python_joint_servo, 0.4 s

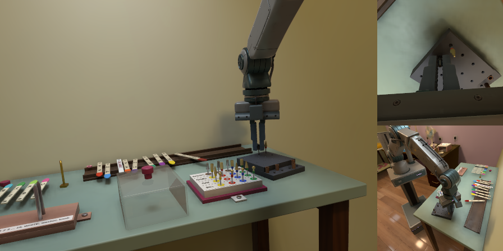R joints -5 58 9 66 -9 57 23, 704 112 50, 0 0 -100, -14 -99 0, 7. Torso joints 561. Camera -25 176 232, 97 16 -16, 15 -99 -8
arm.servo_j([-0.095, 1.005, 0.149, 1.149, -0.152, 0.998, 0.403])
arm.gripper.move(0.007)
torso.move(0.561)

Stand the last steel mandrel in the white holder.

arm.servo_j([-0.099, 0.940, 0.150, 1.151, -0.142, 1.061, 0.411])
arm.gripper.move(0.000)
